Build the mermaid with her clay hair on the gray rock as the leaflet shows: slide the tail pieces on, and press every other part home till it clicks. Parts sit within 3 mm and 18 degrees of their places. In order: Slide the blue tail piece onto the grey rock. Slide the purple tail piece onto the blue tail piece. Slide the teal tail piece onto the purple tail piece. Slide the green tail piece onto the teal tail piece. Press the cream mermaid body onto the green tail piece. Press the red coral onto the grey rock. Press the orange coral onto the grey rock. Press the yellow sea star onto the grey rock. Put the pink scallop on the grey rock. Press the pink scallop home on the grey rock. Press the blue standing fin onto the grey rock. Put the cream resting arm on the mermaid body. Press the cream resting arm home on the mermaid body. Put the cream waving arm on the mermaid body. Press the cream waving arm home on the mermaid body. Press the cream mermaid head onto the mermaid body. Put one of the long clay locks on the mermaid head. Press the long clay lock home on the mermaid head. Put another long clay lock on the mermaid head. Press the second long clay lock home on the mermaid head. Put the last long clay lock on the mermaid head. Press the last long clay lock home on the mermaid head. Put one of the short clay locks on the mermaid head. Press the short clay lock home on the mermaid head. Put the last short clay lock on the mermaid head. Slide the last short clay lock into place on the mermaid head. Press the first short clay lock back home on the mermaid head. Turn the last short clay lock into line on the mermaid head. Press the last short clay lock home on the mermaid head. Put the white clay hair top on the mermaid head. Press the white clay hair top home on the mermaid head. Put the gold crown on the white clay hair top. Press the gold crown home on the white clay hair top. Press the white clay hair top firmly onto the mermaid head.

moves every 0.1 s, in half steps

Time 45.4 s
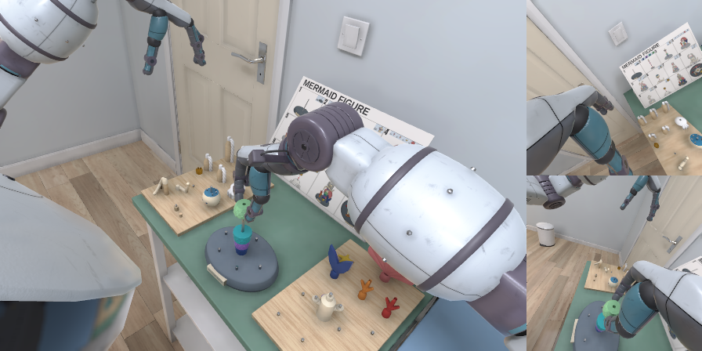C537 R500609371481598493458499591020t522529653i523583655m509555579e595578265 L452570453499600500427499432119t521514652i530370654m506370654e353588401

R500508500
R500508500
R500508500
R500508500
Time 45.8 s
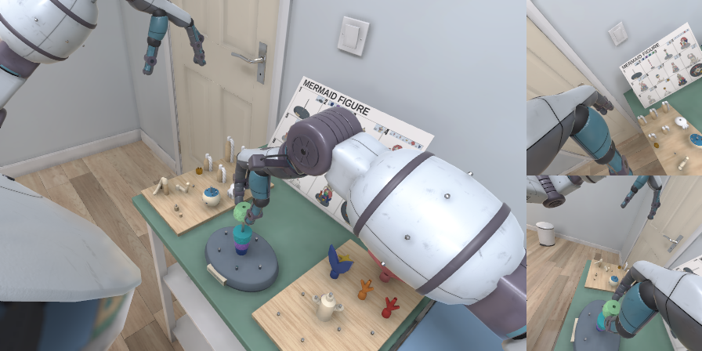C537 R500611371481598493459498591020t522529653i523583655m509555579e595579265 L452570453499600500427499432119t521514652i530370654m506370654e353588401

R500508500
R500508500
hold
hold
hold
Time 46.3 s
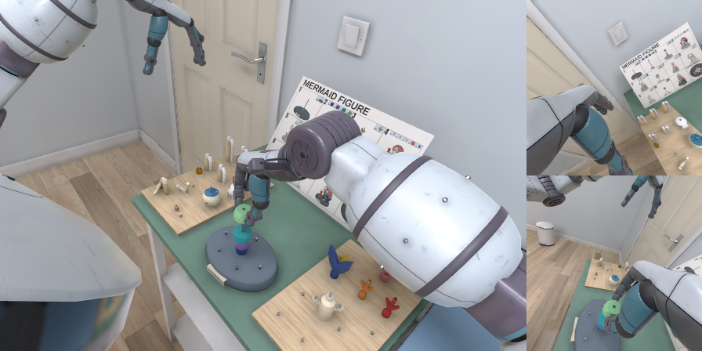C537 R500612371481598493459498591020t522529653i523583655m509555579e595580265 L452570453499600500427499432119t521514652i530370654m506370654e353588401

R500510500
R500522500
R500532500e501512497
R500532500
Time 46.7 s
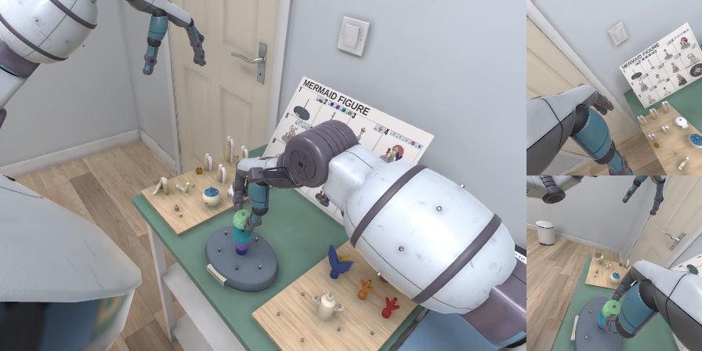C537 R500617371481598493458498591020t522529653i523583655m509555579e595582265 L452570453499600500427499432119t521514652i530370654m506370654e353588401

R502532499
R500528500
R500522500
R500514500
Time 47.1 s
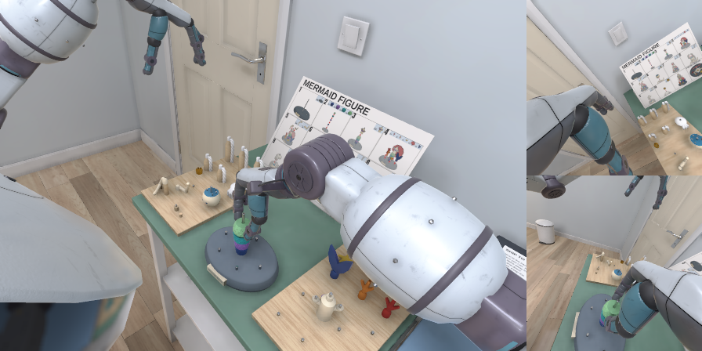C537 R500622371481598493458498591020t522529653i523583655m509555579e595585264 L452570453499600500427499432119t521514652i530370654m506370654e354588401

hold
R500502500
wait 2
Rt501506499i501495499
R500498500t500499500i500499500
Ri500501500
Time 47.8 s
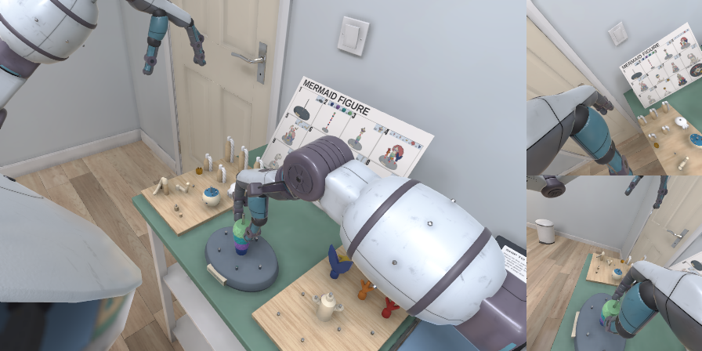C537 R500623371481598493459498591022t522527653i523584655m509555579e595585264 L452570453499600500427499432119t521514652i530370654m506370654e354588401

R501496502t500499500
R503488501i500501500
R509478501t500499500i500501500
R525466498500502500500t500495500i499507500m500499504
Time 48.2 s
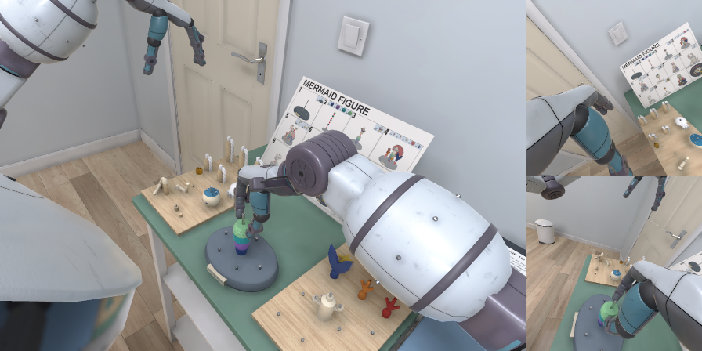C537 R501620371481598493459498591023t522527653i523585655m509555579e595584264 L452570453499600500427499432119t521514652i530370654m506370654e354588401

R541456493499504503500t500493500i499509500m500499508e513476470
R562450482498510505500t500495500m500499510
R576450469498514505500t500499500m500500509
R585460455499518507500m500500506
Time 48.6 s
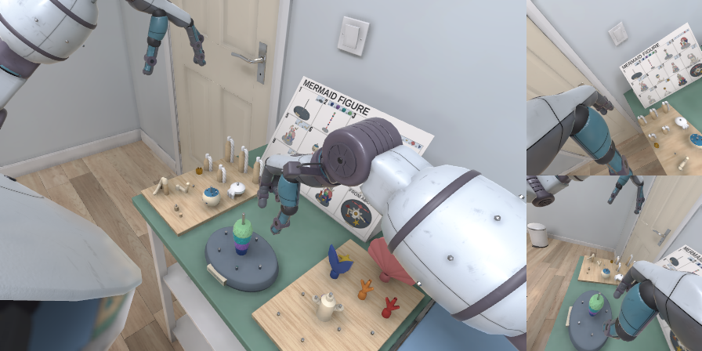C537 R515610367477597494466498594032t521522653i522593655m509554590e599580254 L452570453499600500427499432119t521514652i530370654m506370654e354588401

R587474443497522508500m500500504e526494399
R584490433496526511500e523500388
R580502428498526510500e518508381
R574522424498526510500e512520377
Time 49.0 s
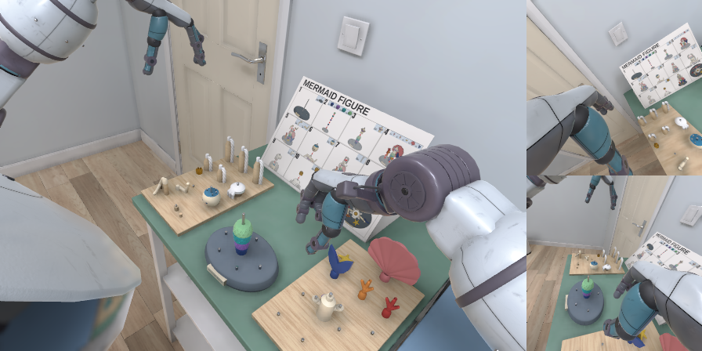C537 R532608353470595498484497599031t522522653i522594655m509554593e603581231 L452570453500600500427500432119t521514652i530370654m506370654e353588401

R568538425498526510500e505524380
R558560432498524512500e498530385
R547574443500524511500
R531586461499522509500
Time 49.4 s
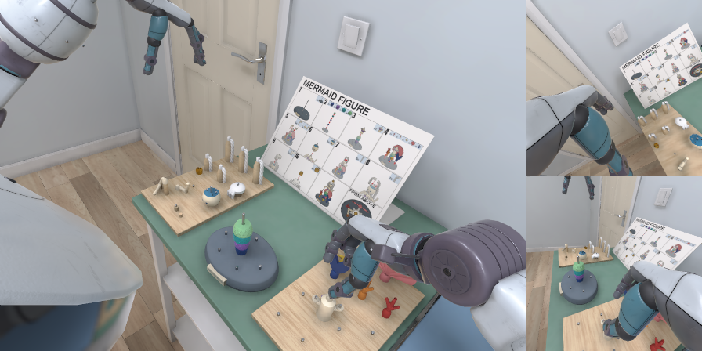C537 R543621340462593504502497600031t522522653i522594655m509554593e603587207 L452570452499600500427500432119t521514652i530370654m506370654e354588401

R518590477501518506500
R507580491500512504500
R504564498499510503500e496522485
R501542502
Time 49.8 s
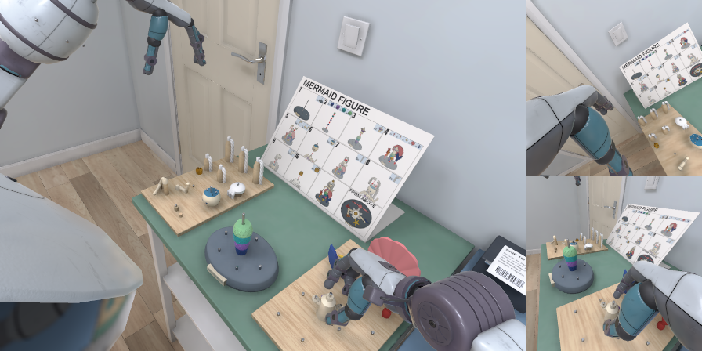C537 R544636338460591507511498599031t522522653i522594655m509554593e601595199 L452570453499600500427499432119t521514652i530370654m506370654e354588401

R499524503500502500500
R498510501500502500500
R500504500
hold
hold
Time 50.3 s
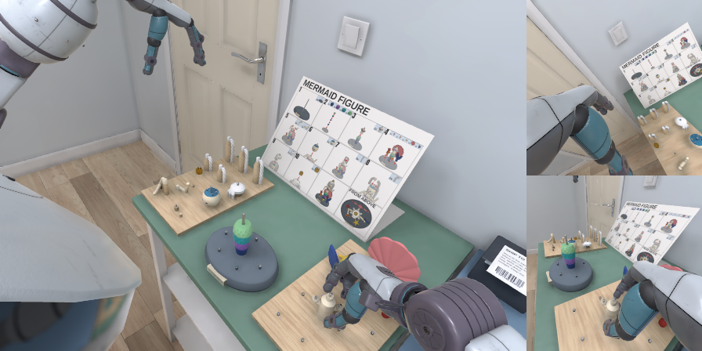C537 R544638338460591507512498599031t522522653i522594655m509554593e601596199 L452570453499600500427499432119t521514652i530370654m506370654e354588401

hold
R498508501t500503500i500497500
R498516501i500496499
R498520501t500501500i500498500
R500516500i500498500
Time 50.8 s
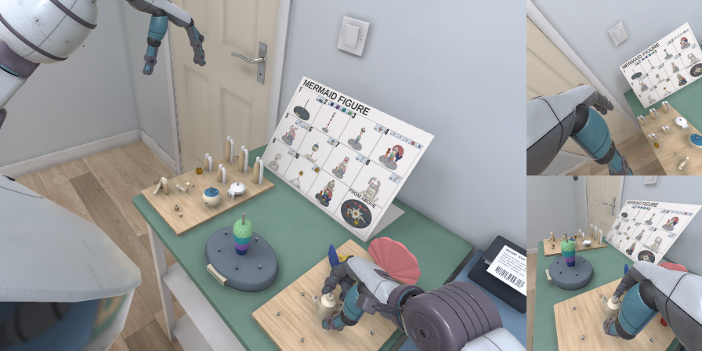C537 R544641338460591507512498599028t522524653i522590654m509554593e601597199 L452570453499600500427499432119t521514652i530370654m506370654e354588401

R500510500t500504500i500495500m500500499
Rt500501500i500499500m500500501
Ri500501500
Rm500500501
Rt499501500i500498500
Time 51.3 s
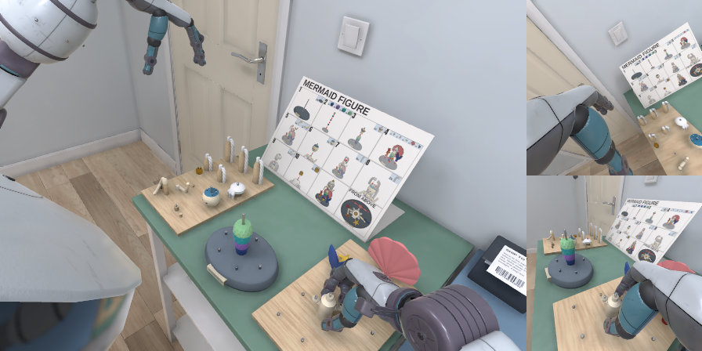C537 R544642338460591507512498599026t522525653i522590655m509554593e601598199 L452570453499600500427499432119t521514652i530370654m506370654e354588401

Rt500505500i501495500
hold
Rt500504500i500495500
Rt500504500i500495500
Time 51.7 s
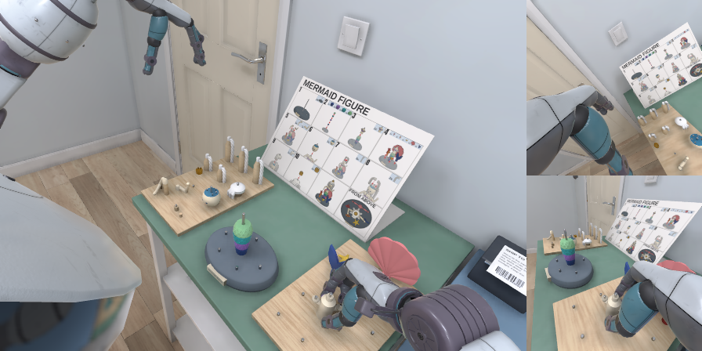C537 R544642338460591507512498599019t522530653i523584655m509554593e601598199 L452570453499600500427499432119t521514652i530370654m506370654e354588401

Ri500495500
Rt500504500i501495500
Rt500504500i501495500
Rt499499500i500498500
